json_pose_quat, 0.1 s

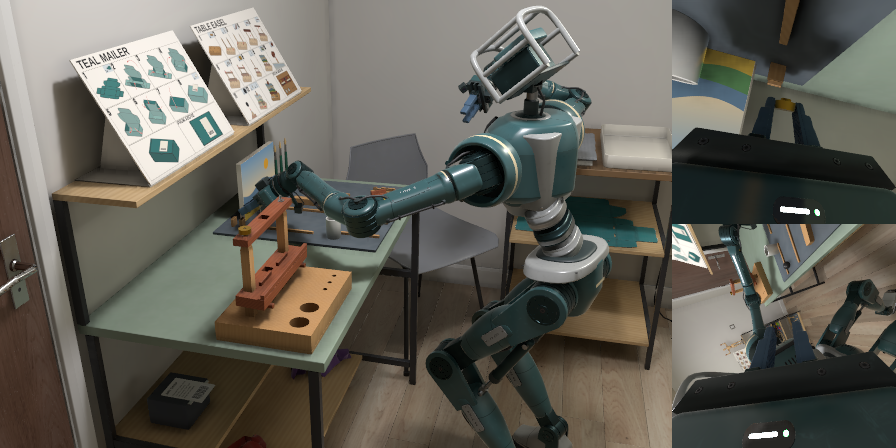R 300 -156 279, 1 87 -50, 1 -50 -87, 24. L 690 415 75, 77 29 -56, -36 93 -2, 26. Base. Camera -709 1743 835, 58 -72 -39, -79 -62 -3
{"right": {"position": [0.300, -0.156, 0.279], "rotation": [0.501, -0.866, -0.001, -0.006], "gripper": 0.024}, "left": {"position": [0.690, 0.415, 0.075], "rotation": [0.461, -0.166, 0.868, 0.079], "gripper": 0.026}, "base": [0.000, 0.000, 0.000]}

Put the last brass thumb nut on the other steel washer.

{"left": {"position": [0.659, 0.424, 0.082], "rotation": [0.466, -0.174, 0.865, 0.063], "gripper": 0.000}}
